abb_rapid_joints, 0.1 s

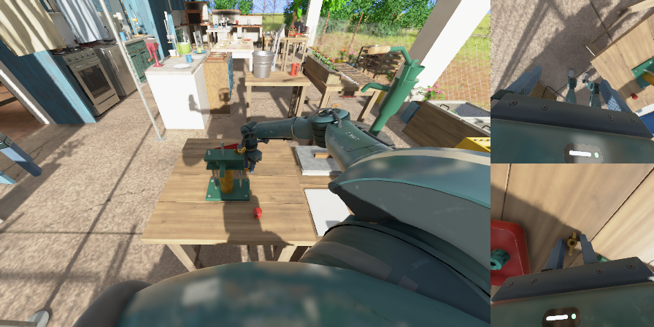R joints 74 46 -100 61 -89 65 96, 539 -380 15, 0 1 -100, -99 -16 0, 30. L joints 110 37 -99 76 104 -97 38, 541 232 329, 0 0 -100, 0 -100 0, 110. Torso joints 417. Base. Head -35 43. Camera 97 -48 570, 59 -42 -69, -58 -82 0
T_ROB_R: MoveAbsJ [74.1,46.1,-100.2,61.1,-88.7,65.5,96.3], vmax, fine, tool0;
T_ROB_R: g_MoveTo 29.6;
T_ROB_L: MoveAbsJ [109.5,37.1,-98.7,75.5,104.2,-97.0,38.1], vmax, fine, tool0;
T_ROB_L: g_MoveTo 110.0;
Set_torso [417.1];
Set_base [0.0,0.0,0.0];
Set_head [-35.2,43.4];

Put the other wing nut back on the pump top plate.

T_ROB_R: MoveAbsJ [74.1,46.1,-100.2,61.1,-88.7,65.4,96.8], vmax, fine, tool0;
T_ROB_R: g_MoveTo 0.0;
Set_base [-0.1,0.0,0.0];
